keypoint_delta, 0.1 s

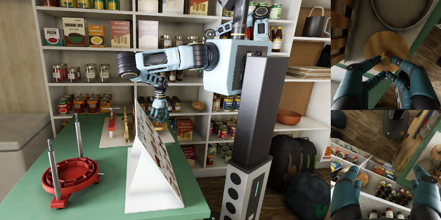R 270 149 1308, 0 100 0, -81 0 -59, 112, tips 19 -66 131, 19 66 131, -19 66 131, -19 -66 131. L -20 413 1063, 1 100 1, 81 -1 58, 15, tips 19 16 129, 19 -15 130, -19 -5 127, -19 5 127. Base. Camera 507, 1 31 95, 100 -3 0

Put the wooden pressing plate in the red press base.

R500500500 L489435494487500492512499507t500478490i500534480m500522485r500478485 B500500500
